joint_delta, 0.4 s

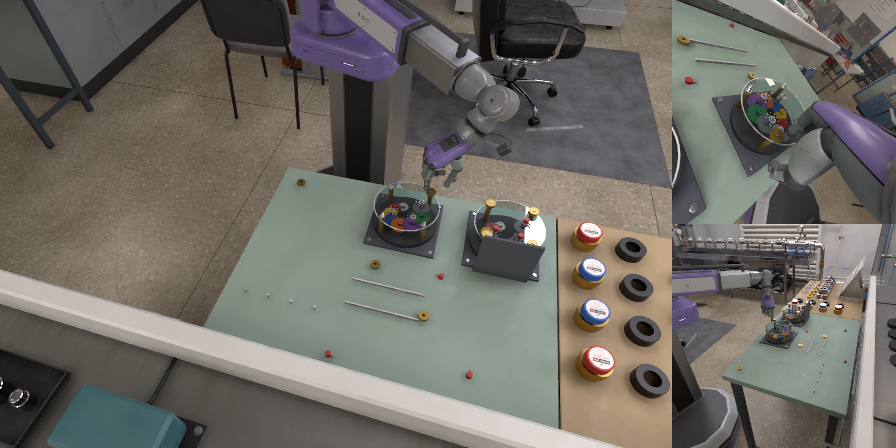R joints -68 84 137 -34 -98 111, 374 501 91, 0 0 -100, 72 -70 0, 16, tips 15 24 122, 14 75 123, 7 36 87, -9 32 79, -18 32 70. Torso joints 706. Base. Camera 1114 718 852, -52 -37 -77, -54 84 -4

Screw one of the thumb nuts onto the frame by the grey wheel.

R493501508502496504494t500500500i502489500m500500500r500500500l500500501 B500500500
